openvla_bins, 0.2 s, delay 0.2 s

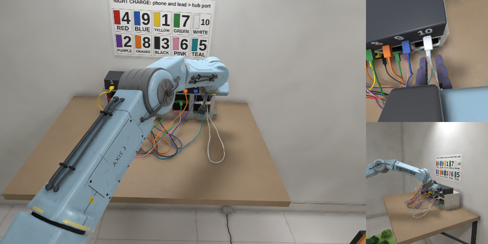R 86 -103 977, -5 27 96, 100 4 4, 16. Camera 609, 5 -83 -56

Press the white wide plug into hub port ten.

129 127 129 128 128 128 32
